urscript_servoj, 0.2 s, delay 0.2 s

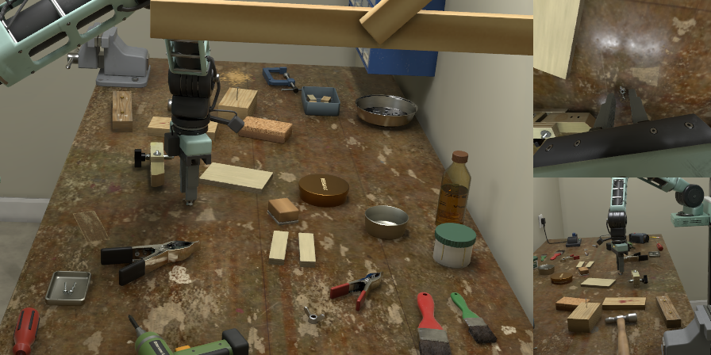R joints -17 56 38 102 -51 41 -115, 589 230 932, 0 0 -100, 32 -95 0, 24. Torso joints 789. Camera 622 -1276 1651, 7 91 -41, 100 -5 6
servoj([-0.2918, 0.9768, 0.6567, 1.7876, -0.8903, 0.7083, -2.0144])
rq_move(199)
set_torso([0.789])

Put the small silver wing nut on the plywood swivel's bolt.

servoj([-0.3002, 0.9939, 0.6420, 1.7817, -0.9039, 0.6932, -2.0060])
